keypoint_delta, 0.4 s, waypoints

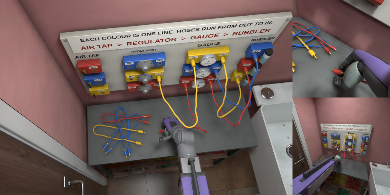R 86 1255 361, -22 97 -8, -13 5 99, 10, tips 15 27 122, 15 68 123, 7 36 87, -8 31 78, -19 32 70. Base. Camera 1277, 0 92 40, 100 0 0

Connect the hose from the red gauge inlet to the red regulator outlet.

R499503500499501507501500493t500505500i501494499m500500499r500500500l500500501 B500500500
